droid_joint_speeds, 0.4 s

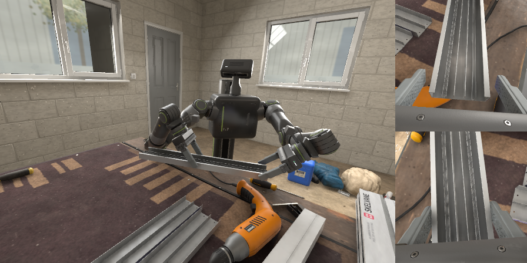R joints 41 48 102 84 -107 -28, 547 -292 921, 23 52 -82, 92 -40 0, 76. L joints 78 1 35 66 -106 102, 643 -69 926, -31 -72 -62, -92 40 0, 98. Torso joints 539. Camera 1187 -378 1236, -95 12 -29, 12 99 4

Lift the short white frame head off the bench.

[0.00, 0.00, 0.00, 0.00, 0.00, 0.00, 0.40, 0.18, 0.08, -0.01, -0.27, -0.18, -0.37, 0.47, 0.000]
